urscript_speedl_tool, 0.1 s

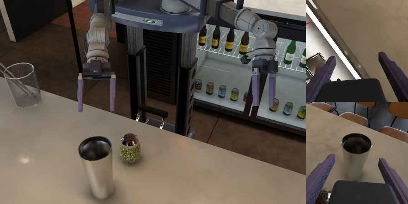R -168 585 696, 4 46 -89, -100 0 -5, 80. L 358 655 797, -3 76 -65, -78 -42 -46, 78. Camera 1907, 0 63 78, 100 1 0

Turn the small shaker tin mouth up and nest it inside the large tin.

halt
